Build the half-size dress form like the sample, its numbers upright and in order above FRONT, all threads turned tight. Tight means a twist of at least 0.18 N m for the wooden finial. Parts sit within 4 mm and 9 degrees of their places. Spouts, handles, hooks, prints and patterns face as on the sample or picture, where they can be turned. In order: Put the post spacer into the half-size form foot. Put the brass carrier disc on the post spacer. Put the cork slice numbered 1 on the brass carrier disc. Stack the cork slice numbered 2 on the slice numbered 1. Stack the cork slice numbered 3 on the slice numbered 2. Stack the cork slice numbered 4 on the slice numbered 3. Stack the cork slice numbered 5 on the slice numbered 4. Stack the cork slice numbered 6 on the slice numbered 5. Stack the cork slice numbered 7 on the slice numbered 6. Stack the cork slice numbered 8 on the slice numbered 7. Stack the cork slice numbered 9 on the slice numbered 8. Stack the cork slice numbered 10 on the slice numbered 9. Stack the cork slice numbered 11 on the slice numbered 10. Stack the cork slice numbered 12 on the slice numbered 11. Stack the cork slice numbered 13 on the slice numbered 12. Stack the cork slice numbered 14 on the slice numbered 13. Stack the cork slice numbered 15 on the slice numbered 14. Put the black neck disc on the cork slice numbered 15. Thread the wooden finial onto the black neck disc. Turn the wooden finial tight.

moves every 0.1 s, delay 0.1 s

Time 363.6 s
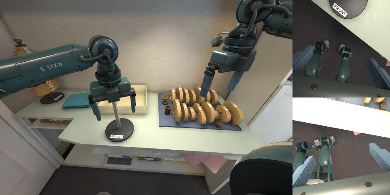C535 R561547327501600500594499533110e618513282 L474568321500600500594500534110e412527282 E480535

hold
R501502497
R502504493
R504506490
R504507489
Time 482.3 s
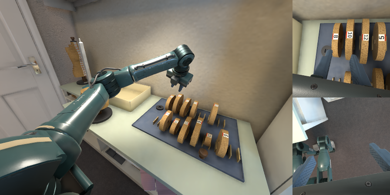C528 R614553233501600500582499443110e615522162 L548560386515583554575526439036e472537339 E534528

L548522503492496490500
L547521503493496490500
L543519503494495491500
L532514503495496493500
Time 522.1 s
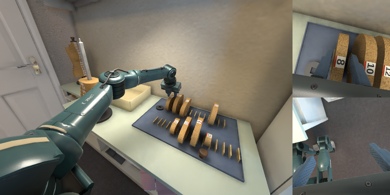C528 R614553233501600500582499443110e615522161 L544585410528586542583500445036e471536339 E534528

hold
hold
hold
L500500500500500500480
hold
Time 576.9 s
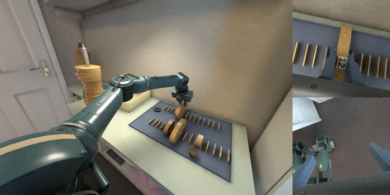C526 R613554217501600500574499433110e605522146 L561587402531587539579500438021e478537345 E542526

L496469500501499498500
L491458501501497496500
L481455500502494492500e471481501
L472456500502491487500e456483501
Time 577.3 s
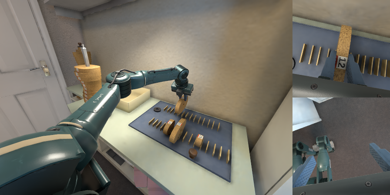C526 R613554217501600500574499433110e605522146 L559574402533585541580498440021e475532344 E542526

L465459500503489485500
L463463500503489485500
L463465499503490485500
L462466499502490485500
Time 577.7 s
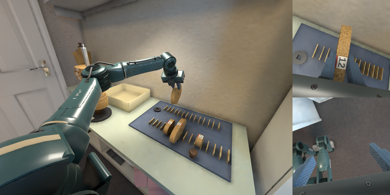C526 R613554217500600500574499433110e605522146 L542554402544574551587481454021e448527343 E542526

L461466499502489485500
L460467499503489485500
L458466498503490484500
L458467498502490484500
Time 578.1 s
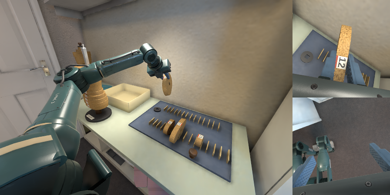C526 R613554217500600500574499433110e605522146 L527541401550562561587464465021e434530340 E542526

L458468498502490485500
L456468498502489485500
L454468498502489484500
L454469498503489484500
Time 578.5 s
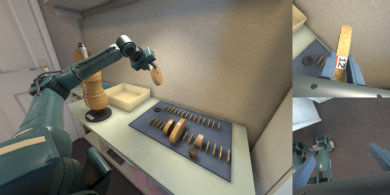C526 R613554217501600500574499433110e605522146 L505524400553545572579443478021e416537331 E542526

L453470498503490485500
L452470498502490485500
L452472498501489484500
L452473498502489484500
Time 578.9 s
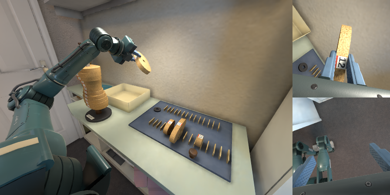C526 R613554217501600500574499433110e605522146 L484511399549530582566426488021e407543324 E542526

L450474498502489485500
L449476498502490485500
Re500500499 L449478498502489484500e491515489
L449480498502489484500
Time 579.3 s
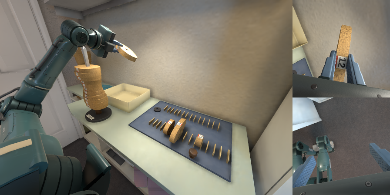C526 R613554217501600500574499433110e605522146 L464501398542519589550414494021e402547319 E542526

L448483499501489484500
L446486499501489485500
L446488499502489485500
L448490500502489485500
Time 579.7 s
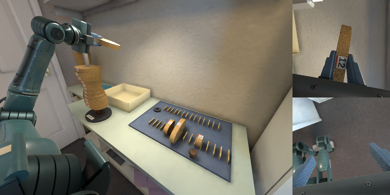C526 R613554217501600500574499433110e605523146 L438494397528507596526403499021e399555313 E542526

L449494501501489485500e498510495
L452498500501490486500e499511496
L464500500501493490500
L477501501500495494500
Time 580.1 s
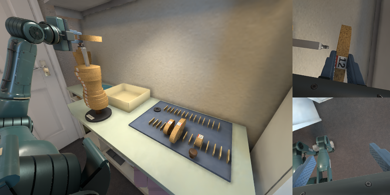C526 R613554217501600500574499433110e605522146 L417491397514500599505400500021e398559311 E542526

L490500501500497497500
L498500500
hold
hold
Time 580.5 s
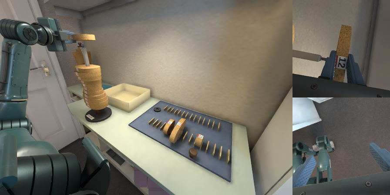C526 R613554217501600500574499433110e605522146 L412492397511500599501400500021e398559311 E542526

L500505500
L500511500
L499515501
L500515501
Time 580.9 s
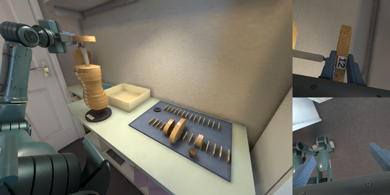C526 R613554217501600500574499433110e605522146 L412494397511500599501400500021e397561309 E542526

L500515500
L500515500
L500520500
L499527501e500517489
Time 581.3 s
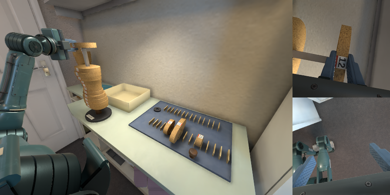C526 R613554217501600500574499433110e605522146 L413500397511499599501400499021e396565305 E542526

L499532502
L499535502
L499529502
L499519502
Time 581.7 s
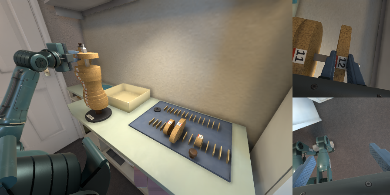C526 R613554217501600500574499433110e605522146 L413513397512499599501400499021e395573299 E542526

L499509502
hold
L499501502500499499500
hold
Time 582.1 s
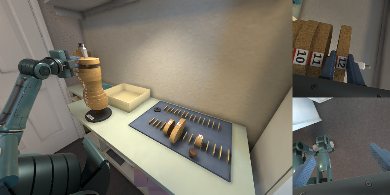C526 R613554217501600500574499433110e605522146 L413518397512499599501400499021e395576296 E542526

hold
L499501502499499500510
L499501502499499500505
hold
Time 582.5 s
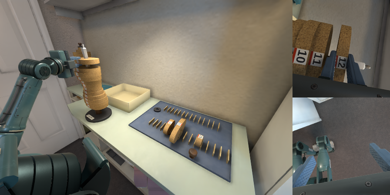C526 R613554217501600500574499433110e605522146 L413518397511500599500400500025e395576296 E542526

hold
L500499499
L499499493
L498500484
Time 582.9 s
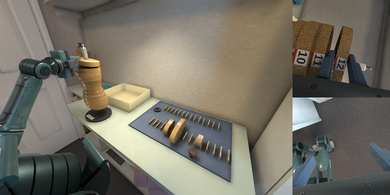C526 R613554217501600500574499433110e605522146 L412518397511500599500400500026e395576296 E542526

L497500475
L498501469e502514485
L505504463499503503500e502514483
L514507461497507507500e500510481
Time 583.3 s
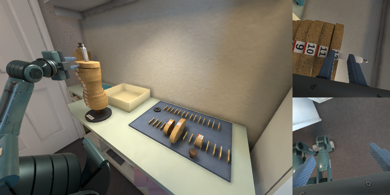C526 R613554217501600500574499433110e605523146 L412519385511500599501400500026e396582288 E542526

L524510466495510510500e498504484
L532512473493512512500e497499490
L536513479493513513500e496494496
L537512483493513513510e495491500
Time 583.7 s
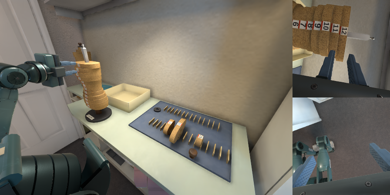C526 R613554217501600500574499433110e605522146 L421523373523509597514401506026e395583284 E542526

L537511486493513513500e495489504
L536511488493513512500e496487508
L536512490494513512500
L538511491494513513500
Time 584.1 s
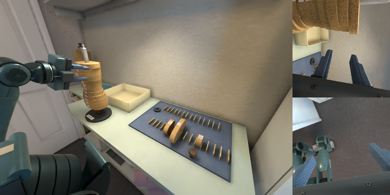C526 R613554217501600500574499433110e605522146 L439528365539526588537408511036e393577286 E542526

L538511491493513512500
L538511492493513512500
L537512493494513513500e501480523
L538512494494513513500e503481527
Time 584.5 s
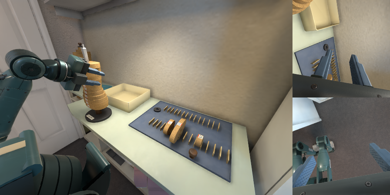C526 R613554217501600500574499433110e605522146 L456533362549543576556418511036e392567294 E542526

L538512494494513512500
L538513495494513512500
L538514495494513512500
L538514496495513512500
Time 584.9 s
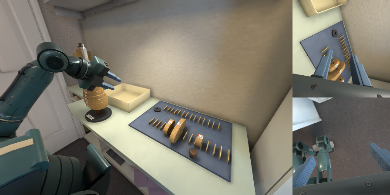C526 R613554217501600500574499433110e605522146 L473539360553559561572431505036e395557306 E542526

L538514496495513513500
L537515497494513513500
L537516497494513512500
L537517497495513512500
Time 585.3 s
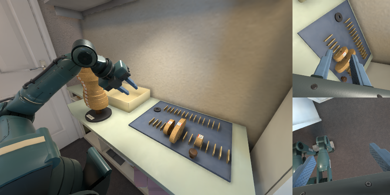C526 R613554217501600500574499433110e605522146 L490545358550574545584446494036e403546320 E542526

L537518498495513512500
L537519498495513513500
L536520498495513513500
L535520498495512512500e538482523
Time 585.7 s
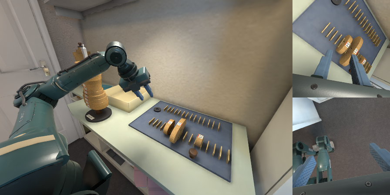C526 R613554217501600500574499433110e605522146 L506554357542586529590462480036e418538333 E542526

L535521499495512512500
L535521499496513512500
L534523499495513513500
L534523499495513513500
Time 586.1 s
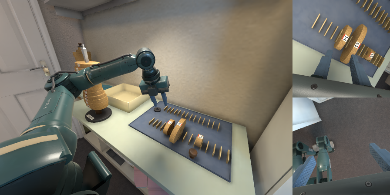C526 R613554217501600500574499433110e605522146 L522563357529594515591478465036e437532342 E542526

L532524499496512513500
L531524499496512513500
L529523499496512512500
L525521500496511511500
